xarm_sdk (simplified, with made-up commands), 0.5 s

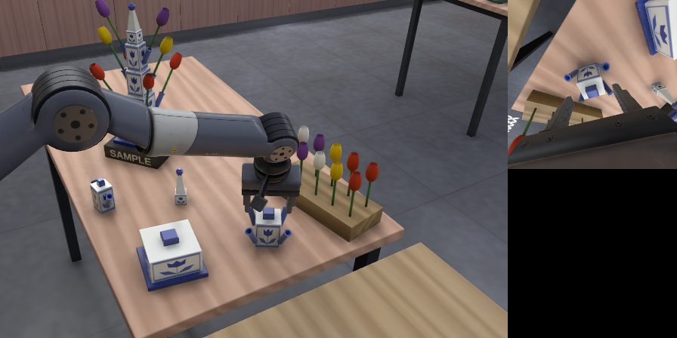R 725 -174 113, 24 24 -94, -71 70 0, 75. Base. Camera 113 -732 759, 59 58 -56, 72 -70 3
arm.set_servo_cartesian([724.9, -174.1, 112.9, -179.8, 20.0, -134.3])
arm.set_gripper_position(580)
base.move(0.0, 0.0, 0.0)

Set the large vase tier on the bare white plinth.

arm.set_servo_cartesian([735.4, -165.1, 73.9, -179.8, 20.0, -134.8])
